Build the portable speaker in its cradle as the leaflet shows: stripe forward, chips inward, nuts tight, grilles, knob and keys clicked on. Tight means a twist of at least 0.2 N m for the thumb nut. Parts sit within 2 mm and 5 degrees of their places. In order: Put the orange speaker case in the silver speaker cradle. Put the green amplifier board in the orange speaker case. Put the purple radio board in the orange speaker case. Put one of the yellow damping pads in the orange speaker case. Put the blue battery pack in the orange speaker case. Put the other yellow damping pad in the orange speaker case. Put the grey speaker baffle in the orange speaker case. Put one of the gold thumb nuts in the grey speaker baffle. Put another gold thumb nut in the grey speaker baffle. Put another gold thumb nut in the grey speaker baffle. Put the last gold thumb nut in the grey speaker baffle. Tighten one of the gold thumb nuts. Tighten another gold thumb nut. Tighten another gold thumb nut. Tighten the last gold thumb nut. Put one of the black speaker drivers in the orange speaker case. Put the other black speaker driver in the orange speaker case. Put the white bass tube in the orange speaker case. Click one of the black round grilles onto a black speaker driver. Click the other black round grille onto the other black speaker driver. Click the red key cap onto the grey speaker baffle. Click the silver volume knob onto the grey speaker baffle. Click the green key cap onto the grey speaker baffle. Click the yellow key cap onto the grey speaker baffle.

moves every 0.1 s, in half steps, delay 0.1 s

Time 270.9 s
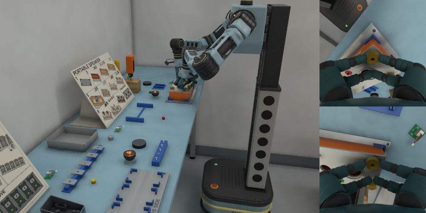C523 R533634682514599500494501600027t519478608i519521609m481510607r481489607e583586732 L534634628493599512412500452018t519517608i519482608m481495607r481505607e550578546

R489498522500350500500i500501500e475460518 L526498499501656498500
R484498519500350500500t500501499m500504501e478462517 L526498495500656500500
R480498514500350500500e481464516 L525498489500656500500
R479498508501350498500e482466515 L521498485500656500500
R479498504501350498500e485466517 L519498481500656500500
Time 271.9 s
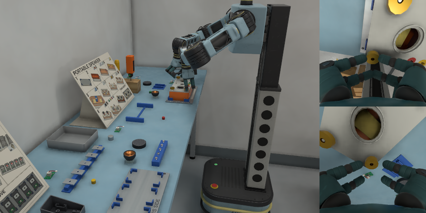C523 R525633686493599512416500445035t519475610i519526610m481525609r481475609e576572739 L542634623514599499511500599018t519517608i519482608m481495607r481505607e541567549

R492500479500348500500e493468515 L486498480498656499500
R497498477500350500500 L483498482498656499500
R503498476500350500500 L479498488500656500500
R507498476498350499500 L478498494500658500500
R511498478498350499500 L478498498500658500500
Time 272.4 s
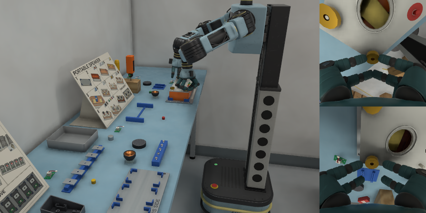C523 R523633681486599500507501400035t519475610i519526610m481525609r481475609e575566742 L539634619506599487593500536018t519517608i519482608m481495607r481505607e537563552

R516498481500350500500 L477498503499658502500
R519498484499350502500 L479498508499656502500
R523498486500348500500 L483498513500656500500
R524498491500348500500 L485498517500648500500
R525502497498348499500e486480496 L490498513500608500500
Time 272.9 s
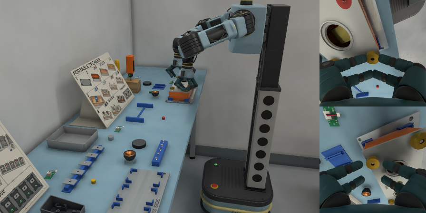C523 R526633677494599488590501456035t519475610i519526610m481525609r481475609e575563743 L534634620491599489575500434018t519517608i519482608m481495607r481505607e535557553

R525504501498358499500 L496498507500562500500
R520504502498396499500
hold
R506500501500476500500
hold
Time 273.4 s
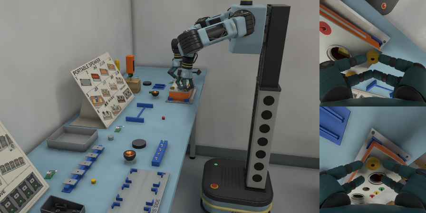C523 R530634677505599487592500539035t519475610i519526610m481525609r481475609e573560742 L532634622487599495536500407018t519517609i519482608m481495607r481505607e534554553

hold
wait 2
Rt500504499i500496499m500495500r500505500 Lt500497498i500506496m500504497r500496497
Lt500501500i500500501m500501500r500501500
Rt500504500r500505500 Lt500502500i500498500m500498500r500502500
Rt500505500i500495500m500495500r500505500 Lt500504500i500496500m500496500r500504500
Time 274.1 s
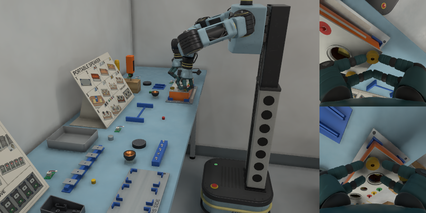C523 R530634677505599487591500542030t519477609i519524610m481522609r481478609e572560742 L532634622487599495536500407019t519518609i519482609m481494607r481506608e534554553

Rt500505500i500495500m500495500r500505500 Lt500508502i500492502m500484500r500515500
Rt500505500i500495500m500495500r500505500 Lt500508502i500491503m500483501r500517501
Rt499500500i500495500m500495500r500505500 Lt500504501i500495502m500485502r500514502
Rt500499500i500500499m500495500r500505500 Li500499499
Ri500500499m500495500r500505500 L505498496500474500500
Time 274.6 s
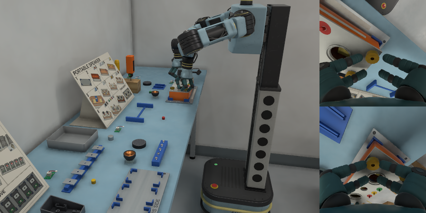C523 R530634677505599487591500542020t519482610i519519610m481516609r481485609e572560742 L532634622487599495536500407037t519526610i519473611m481479608r481522609e534554553

Rm500495500r500505500 L508496491500430500500i500501499
Rm500495500r500505500 L514494485500390500500r500501500e503514502
Rm500495500r500505500 L519496484500366500500
Rm500495500r500505500 L524496487499358502500
Rt500502499i500497499m500498499r500501499 L527498490499354502500
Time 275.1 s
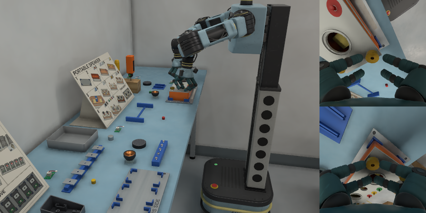C523 R530634677505599487591500542022t519481610i519519609m481508609r481492609e572560742 L534634619492599489582500442035t519526610i519474610m481475609r481525610e535557553

Rt500505497i500493496m500496496r500504496 L527498498499352502500
Rt500508495i500489493m500492492r500508492 L528500500500352500500
Ri500489492m500491492r500509492 L526500507500352500500
Rt500508495i500488493r500509493 L524500510500352500500
Rt500507496r500508494 L521500515500352500500
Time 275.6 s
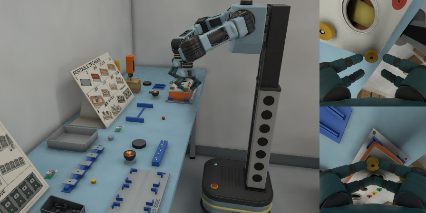C523 R530634677506599487591500542018t519483608i519517608m481506607r481495607e572560742 L539634619505599487595500531035t519526610i519474610m481475609r481525610e537562552

L519500519500352500500
Ri500489493 L513498522500352500500
L509498524500352500500
L504498524500352500500
L500500523500352500500e516516489
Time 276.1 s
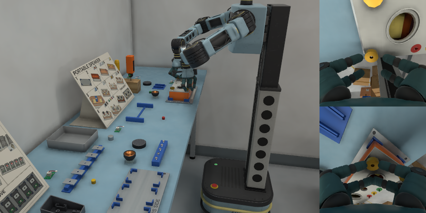C523 R530634677506599487591500542018t519483608i519517609m481505607r481495607e572560742 L542634623514599497522500598035t519526610i519474610m481475609r481525610e541567549

L496500523500352500500
L489500522500352500500
L484500519500352500500
L482500515500352500500
L480500509500352500500
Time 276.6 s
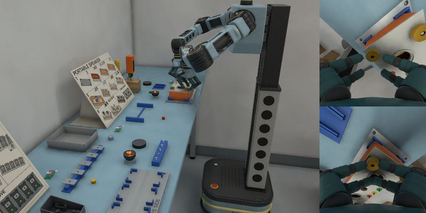C523 R530634677506599487591500542018t519483608i519517609m481505607r481495607e572560742 L540634628510599510428500569035t519526610i519474610m481475609r481525610e545571547

L478498505500352500500
L477498500502352501500
L477498496502352501500
L480502490500352500500
L483504485500352500500e518528509
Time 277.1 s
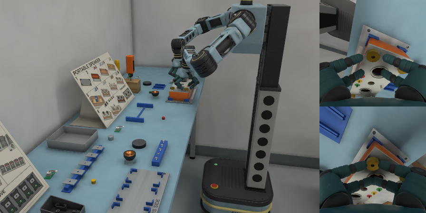C523 R530634677506599487591500542018t519483608i519517609m481505607r481495607e572560742 L535634629496599513404500473035t519526610i519474610m481475609r481525610e549577546

L488506486499376502500
L493504489499420502500
hold
hold
L503498499500496500500
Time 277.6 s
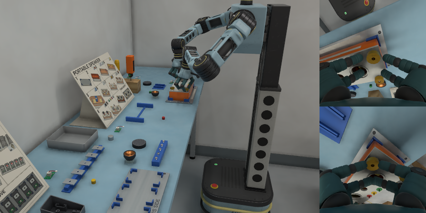C523 R530634677506599487591500542018t519483608i519517609m481505607r481495607e572560742 L532634627488599507448500415035t519526610i519474610m481475609r481525610e552581547

hold
hold
R494498499500546500500 Lt500496499i500504499m500505500r500496499
R486498496500594500500
R479498499502630501500 Lr500496499
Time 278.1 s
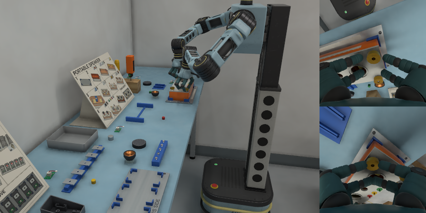C523 R530634677505599487593500537018t519483608i519517609m481505607r481495607e573560742 L533634627488599507450500414034t519525610i519475610m481476609r481525610e552581547

R477498503502644501500 Lt500495500i500505500m500505500r500495500
R477498507502650501500 Lt500495500i500505500m500505500r500495500
R479498511499652502500 Lt500495500i500505500m500505500r500495500
R484498516499652502500e505514499 Lt500501500i500505500m500505500r500495500
R486498520499652502500 L502500501i500500499m500505500r500495500
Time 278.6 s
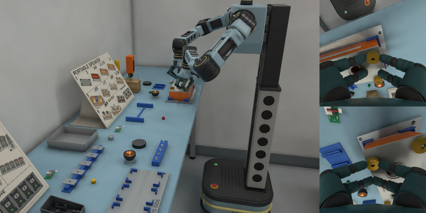C523 R525634678493599489583500445018t519483608i519517609m481505607r481495607e575563743 L532634626488599507449500414022t519519610i519481609m481483609r481518609e552581547

R491498523500652500500 Lm500505500r500495500
R496498523500652500500 Lt500500499i500499499m500505500r500495500
R502498524502652501500 Lm500505500r500495500
R507498523502652501500 Lm500505500r500495500
R513500522502652501500 Lm500505500r500495500
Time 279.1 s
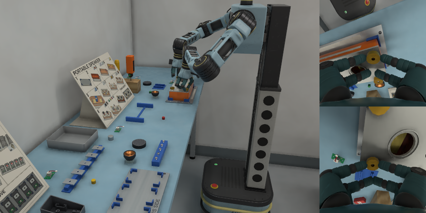C523 R523634682487599501493500400018t519483608i519517609m481505607r481495607e576567742 L532634627488599507449500414024t519521609i519481609m481490609r481511609e552581547

R516498519500650500500e500524484 Lm500505500r500495500
R520498517500650500500e502524485 Lt500498499i500502499m500502498r500499499
R523498512500652500500e503526483 Lt500495497i500507496m500505495r500496495
R525498508502652501500e506530483 Lt500493495i500511493m500508491r500492492
R527500502502652501500e509532482 Lt500493496i500511493m500509492r500491492
